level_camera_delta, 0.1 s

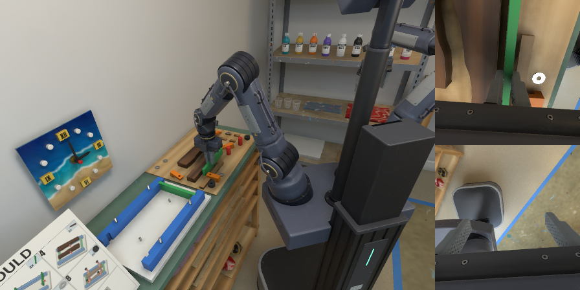R 629 456 1049, 0 100 0, 98 0 20, 110. L -82 675 879, 0 100 0, 89 0 -45, 11. Base. Camera 1591, -4 56 83, 100 7 0

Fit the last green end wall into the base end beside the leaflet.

R500500500500500500500 L490466483500492500489 B500500500
